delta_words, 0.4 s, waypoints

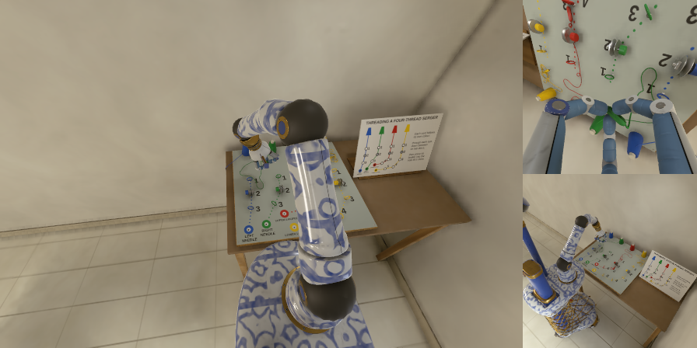R 32 639 575, 38 91 19, -92 34 21, 10, tips 0 -12 132, 11 6 132, -12 6 132. Base. Head -6 51. Camera 1570, 0 78 62, 100 0 0

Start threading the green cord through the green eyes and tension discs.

R left 20 down 72 away 72 tipnear 12 ccw 13 tipright 8 close 3t500500500i498500499m502500498 B500500500 E501500
